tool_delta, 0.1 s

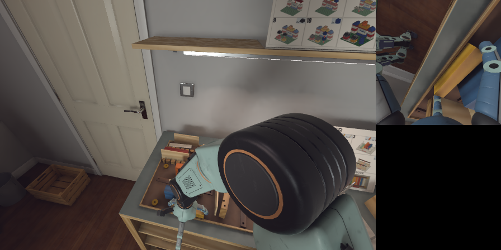R -10 681 261, 0 100 0, 22 0 97, 142, tips 0 -112 126, 80 43 143, -80 43 142. Base. Camera 1573, 0 60 80, 100 0 0

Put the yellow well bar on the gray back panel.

R500503493500500500500t500500500i488498505m512497505 B500500500
